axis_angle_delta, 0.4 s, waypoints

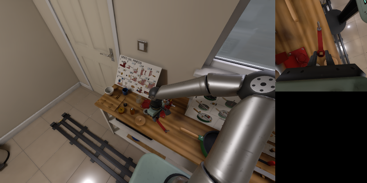R 338 234 949, -6 -18 -98, -95 30 0, 27. Base. Head 29 49. Camera 0 188 1588, 57 32 -75, 49 -87 0

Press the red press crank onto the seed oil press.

position: 2.3 -4.7 4.5; rotation: 0.95 -0.21 0.23 24.2; gripper: 0.0
base: 0.0 0.0 0.0
